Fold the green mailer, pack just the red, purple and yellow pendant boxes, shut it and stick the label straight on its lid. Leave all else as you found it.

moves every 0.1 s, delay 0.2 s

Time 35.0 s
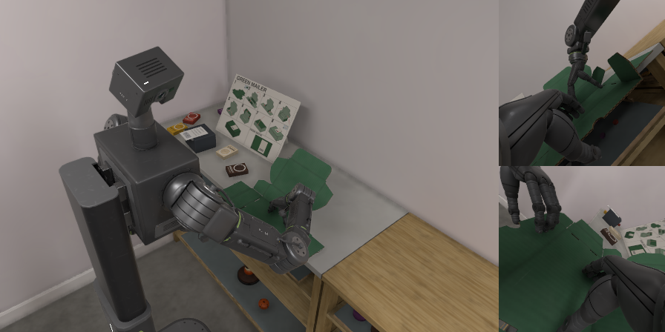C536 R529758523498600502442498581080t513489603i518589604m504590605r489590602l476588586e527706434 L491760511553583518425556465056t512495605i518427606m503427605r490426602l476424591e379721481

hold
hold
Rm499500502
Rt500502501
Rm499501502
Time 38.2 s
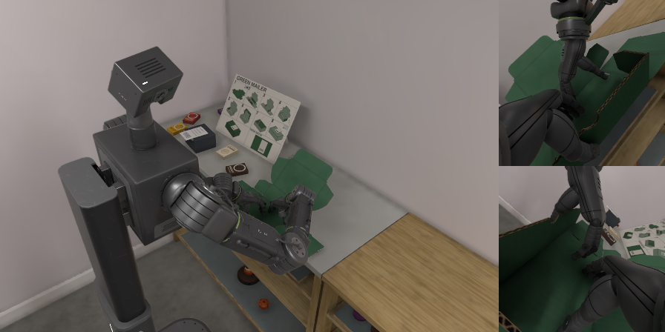C536 R529758523498600503442497582080t513490603i518589604m503590605r489590602l476588586e527706434 L506755523509600499410508458052t513491604i518427606m503427605r490426602l476424591e407728521

L501509501499500501500t499499501
Rt501501500m502499501 Lt500500501
Lt500501501
Lt501501500
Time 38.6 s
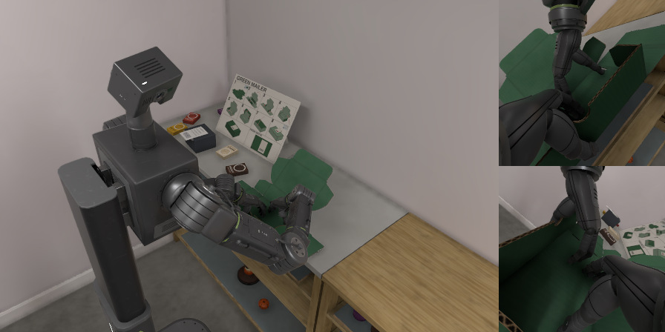C536 R529758523499600503443497582080t513490603i518589604m503590605r489590602l476588586e527706434 L506757523506600497409504458051t512490605i518427606m503427605r490426602l476424591e409728522

Rm503499501 Lt501500500
Rt501502501 Lt501500500
Lt501500500
hold
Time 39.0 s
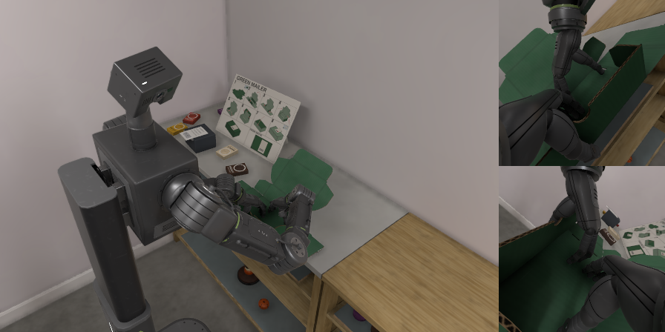C536 R529758523498600503443497582080t513489603i518589604m503590605r489590602l476588586e527706434 L506758523505600497409504458054t512493605i518427606m503427605r490426602l476424591e409728522

hold
R499493499 Lt501499500
R499478498
R502464494498502501500m502498501
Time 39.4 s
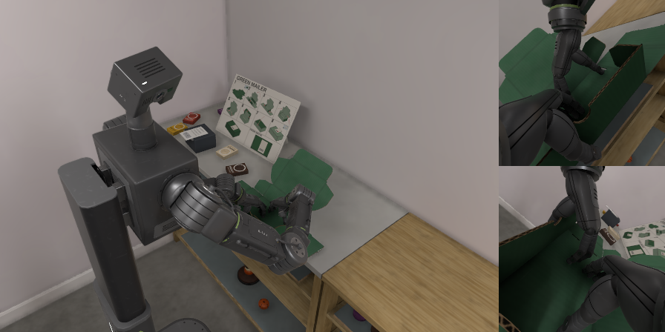C536 R529758523499600503443497582080t513490603i518589604m503590605r489590602l476588586e527706434 L506758523505600497409504458056t513495605i518427606m503427605r490426602l476424591e409728522

R506459486498506503500t500499500m499500500 Lm500499501
R511467473497512506500m498500499 Lm500498501
R515477464496517509500 Lt500498500
R517485458496519511500 Lm499497501
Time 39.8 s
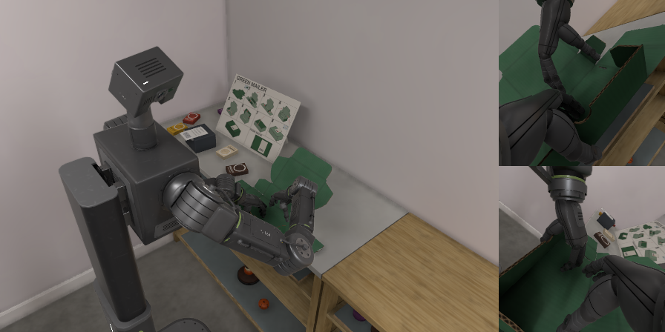C536 R530746520497600501446498584080t513490604i518589604m505589606r489590602l476588586e530703431 L506758523506600497409504458056t513495604i518427606m504428605r490426602l476424591e409729522

R518489457496520511500
R515494462497519512500
R512499469497519514500
R509503474498518515500 Lm500496502
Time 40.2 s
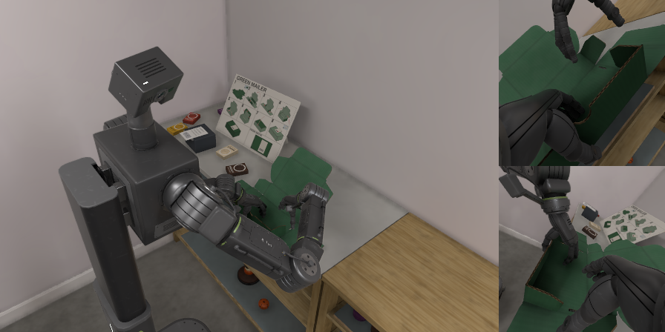C536 R535741505484599499468496595080t513490603i518589604m504589605r489590602l476588586e532701416 L506758523506600497409504458055t513495604i518427606m503428605r490426602l476424591e408728522

R509505477498518516500
R508506477498517515500
R508507477498517515500 Lt500499500
R508507477498517515500
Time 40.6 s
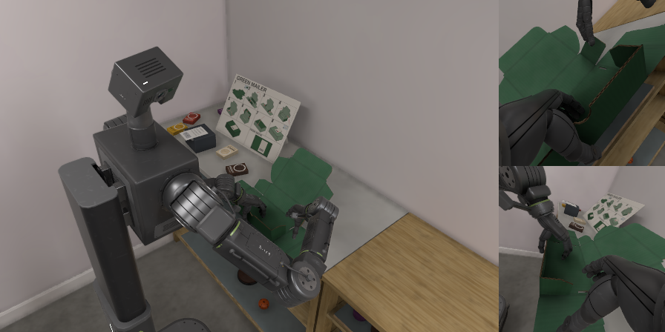C536 R538741495466594502491495599080t513490603i518589604m504589605r489590602l476588586e530700405 L506758523506600497409504458055t513495604i518427606m503427605r490426602l476424591e408728522

R508507477499518516500 Lm500495501
R507507477499518516500
R507507477499518516500
R507507477498517515500 Lt499498501
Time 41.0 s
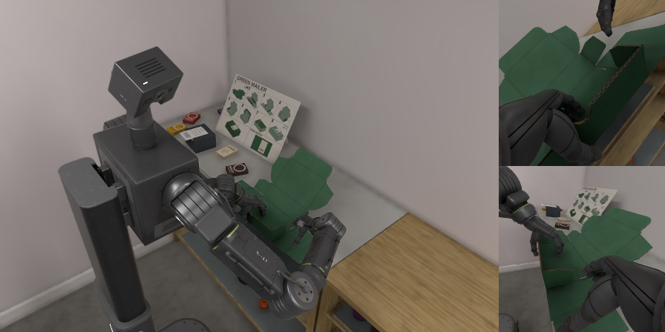C536 R540743487450586510514497599080t513490603i518589604m504589605r489590602l476588586e527700396 L506758523506600498409504458056t513495604i518427606m503427605r490426602l476424591e408728522

R506506477499517515500
R503506477500517516500
R500506476501517517500 Lm499495501
R498506476502516517500
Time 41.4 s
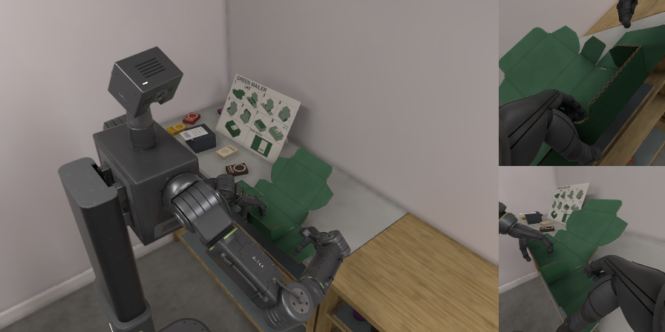C536 R542745479437575521535503594080t513490603i518589604m504589605r489590602l476588586e524699388 L506758523506600498409504458056t512496605i518427606m503427605r490426602l476424591e408728521

R497505475502516517500 Lt501497500
R496505476502516516500 Lm500494500
R496505476502516516500
R496505476502516517500
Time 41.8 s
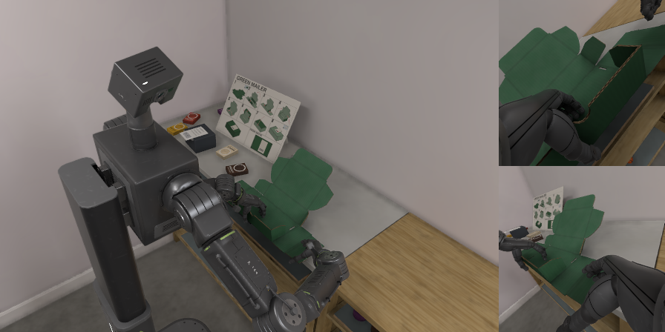C536 R541746470429560537552510585080t513490603i518589604m504589605r489590602l476588586e519697380 L506758523506600497409504458055t512495605i518427606m503427605r490426602l476424591e408728522

R496506476502515517500e484494481 Lt501499500
R496510479502514515500e485497486 Lm500495501
R496515484502512512500
R498525493501508508500
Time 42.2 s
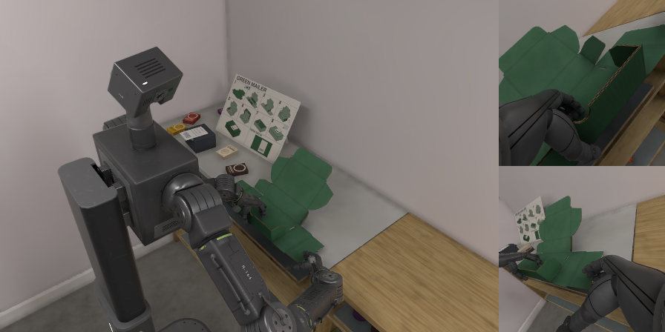C536 R540748461427544552565520574080t513490603i518589604m504589605r489590602l476588586e512695372 L506758523506600497409504458055t512494605i518427606m503426605r490426602l476424591e408729522

R499533500 Lt501499500
R500534505 Lm500496501
R500529505
R500518504
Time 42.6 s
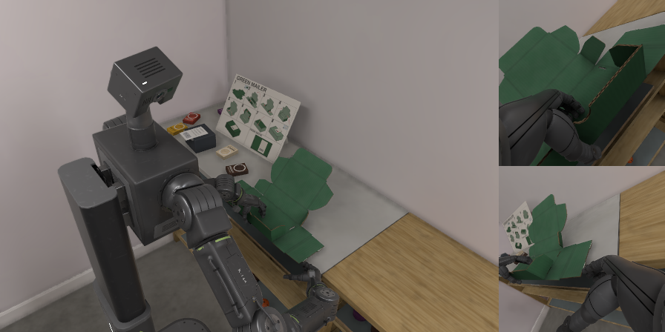C536 R539757459429536560569525568080t513490603i518589604m504589605r489590602l476588586e508699372 L506758523506600498409504458056t513495604i518427606m503426605r490426602l476424591e408728521

R499509503
hold
R500501501500500500500 Lt500499501
hold
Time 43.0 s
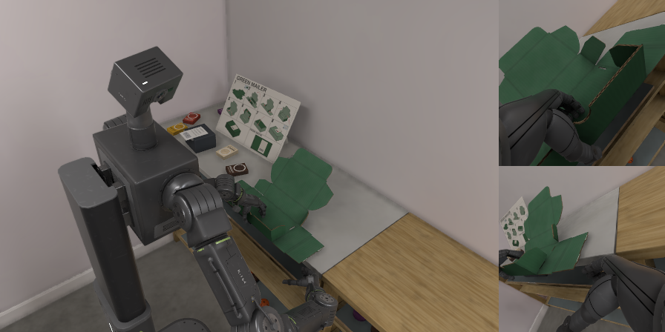C536 R539763460428536560569525568080t513490603i518589604m504589605r489590602l476588586e507704376 L506758523506600498409504458056t513495604i518427606m503426605r490426602l476424591e408728521

hold
Lt500498500
R499500503
R496500509 Lm500497502
R493499515 Lt499498500
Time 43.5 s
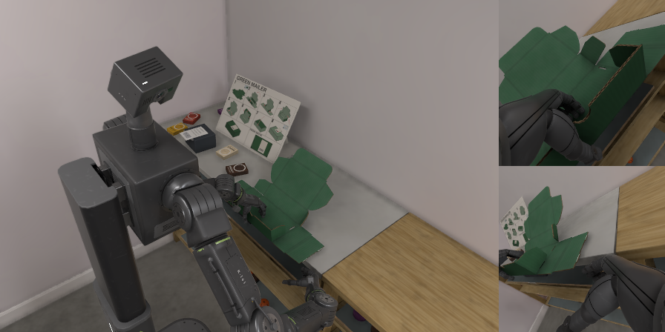C536 R539763459428536560569525568080t513490603i518589604m504589605r489590602l476588586e506705376 L506758523506600497409504458057t513496605i518427606m503426605r490426602l476424591e408728521

R490495519500501500500
R490489519500501499500
R493479515501500498500 Lt500498500m501496500
R496470512501498497500e510484490
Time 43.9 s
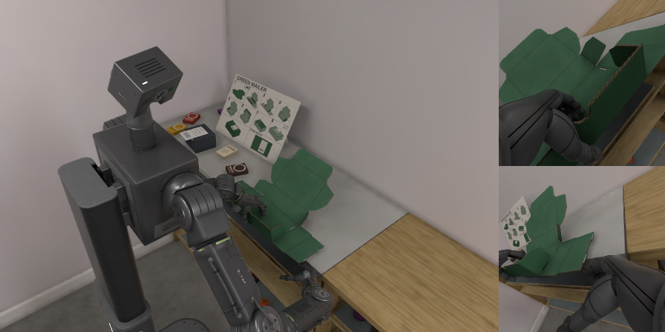C536 R536762464429536560569525568080t513490603i518589604m504589605r489590602l476588586e506705377 L506757523506600498409504458056t512495604i518427606m503426606r490426602l476424591e408728521

R497465515502495495500
R499466520502494493500
R503471528503493491500
R508478534502493491500i501501500
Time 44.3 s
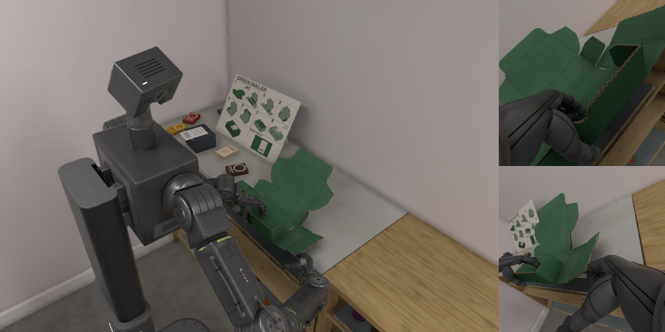C536 R535751469429539558568520570080t513490603i517589604m504589605r489590602l476588586e509701374 L506758523506600498410504458056t512495604i518427606m503425605r490426602l476424591e408728521

R513485538502495492500 Lm501500501
R517491538500497494500i501502499 Lt500499500
R520496537499499495500 Lm501503500
R522500536498500495500i501503499 Lm500504500
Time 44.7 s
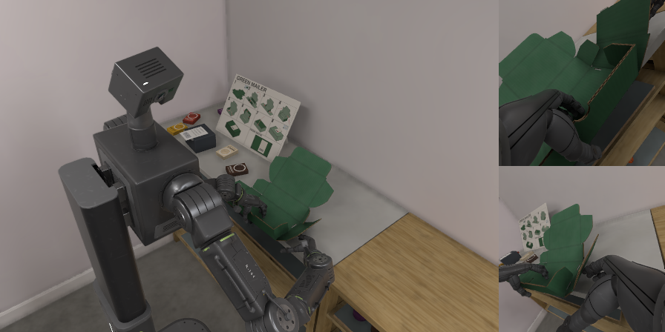C536 R538744480429545554565511575080t513490603i517588605m504589605r489590602l476588586e515700379 L506758523506600498410504457058t513495604i518427606m503422606r490426602l476424591e409728521

R522504536498502496500i502505498 Lm500505500
R522506535497503498500i502506498
R522509534496505500500i502505498 Lt499499501m500506500
R522511533495505501500 Lm501507500
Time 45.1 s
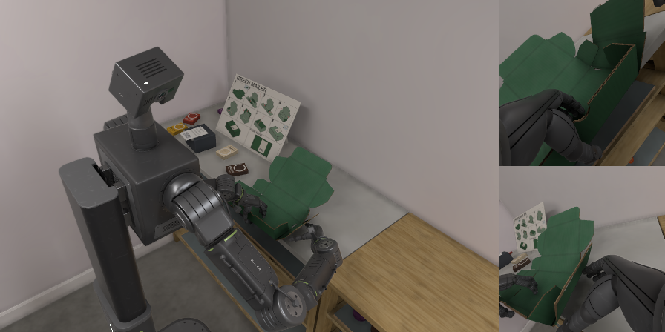C536 R546745493432549553566510575080t513490603i517587605m504589605r489590602l476588586e520704390 L506758523506600498410504457058t514495604i518427606m503422605r490426602l476424591e409728521

R519512533496504501500i501504498 Lt498499501
R515511531497500501500i501505498 Lt498498500m501507500
R506509529499492502500i500502499 Lm500506500
R497507527501486503500i499500500 Lm500506500
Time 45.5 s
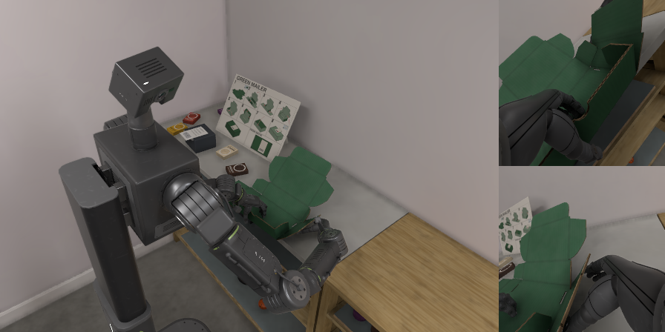C536 R554749504433551554569514571080t512488603i518589604m504589605r489590602l476588586e524707404 L506758523506600498410504457057t513496605i518427606m504425605r490426602l476424591e409728521

R490504526504483505500t502503501
R486501523507484506500t502504502
R484497515508489508500t503505502
R482495506507494506500t503507503
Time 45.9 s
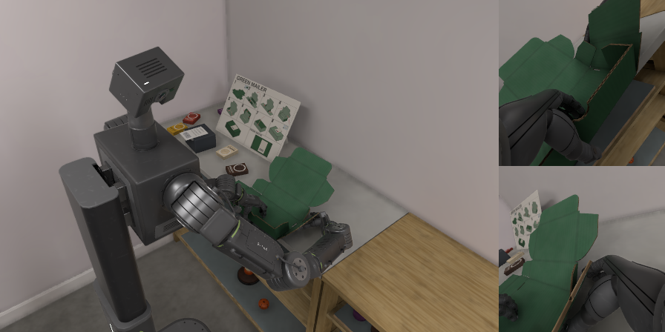C536 R553751513422546543555516582080t511486602i518588605m504589605r489590602l476588586e526708420 L507758523506600498410504458055t513495605i518427606m504427605r490426602l476424591e409728521

R479494497504498501500e496506483
R476494490500500496500i502498501 Lm500501501
R473494487497502498500t502499500 Lt500498500m500499502
R475494488496502502500i503495502
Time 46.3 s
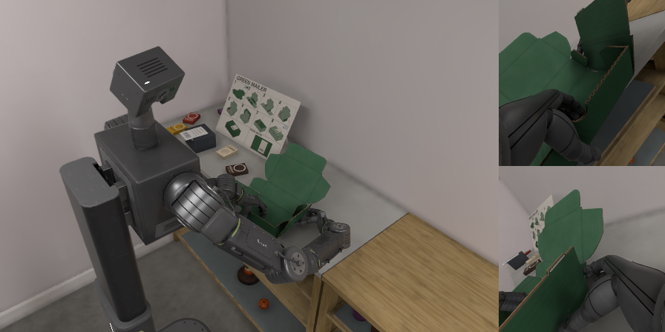C536 R548749515418539541549512587080t512494604i516593603m504589605r489590602l476588586e525709426 L506758523506600498410504458054t511495605i518427606m503430604r490426602l476424591e408728521

R483496493497502503500t503496499 Lm500498502
Rt503496499 Lt501498500m500496502
Rt503496499i501494502 Lt502498500m500494502
Rt502496499i500493503 Lm499492502
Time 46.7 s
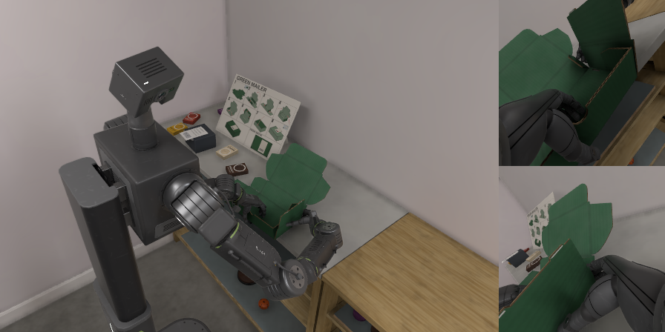C536 R542747511419541542551515584080t513492604i519592603m504589605r489593601l476588586e524709415 L506758523507600498409505458053t511495604i518427606m504432604r490426602l476424591e408729521

Rr501495501 Lt502499500m499491502
R496500499i499493503 Lt502499500m499490502
R500500501t500499500i499492503r500494501 Lt502499500m499489502
R505500503500500501500t499501500i499491503 Lt502499500m499488502
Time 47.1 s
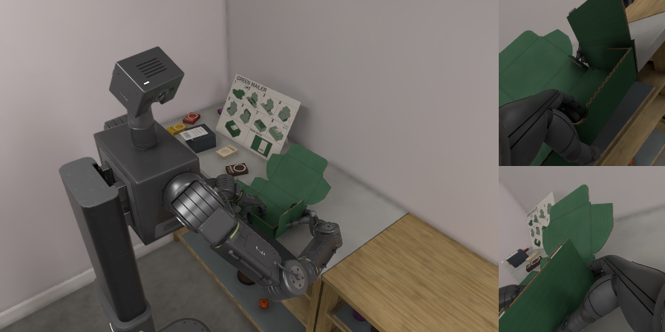C536 R542747511419541542552515584080t514489603i519592603m504589605r490593601l476588586e524709414 L506758523507600498409505458053t512495604i518427606m504432604r490426602l476424591e408729522

R510500501500501502500t498501500r500495502 Lm499486502
R516499498500504503500i499494502 Lm499486502
R523500493499507505500t500502501i500497501r500500501 L500506501m499486502
R528501492499509507500t501502501i500498500r500503499 Lt501499501m499486502
